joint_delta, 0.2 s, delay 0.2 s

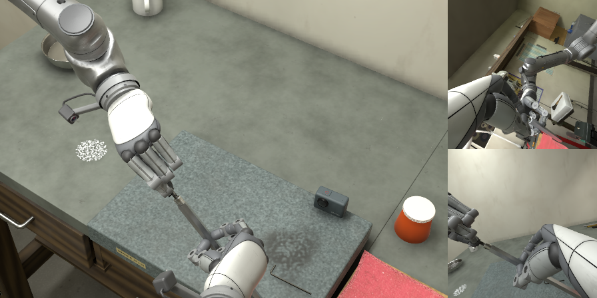R joints 65 54 -21 99 107 -63 39, 662 -118 286, -26 76 -59, 86 46 21, 0, tips 18 41 123, 19 62 124, 7 49 67, -11 46 60. L joints 145 52 -119 95 -147 -18 -102, 615 -72 355, 51 -47 -72, 5 85 -52, 0, tips 19 -44 122, 19 -60 123, 7 -47 73, -11 -44 65. Torso joints 632. Camera 565 -689 1092, 14 67 -73, 98 -18 2

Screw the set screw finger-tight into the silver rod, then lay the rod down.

R501500500501499500500500t502529482i505474483m500500500r500500500 L499500500500500501500506t498511500i499492500m500500502r500500502
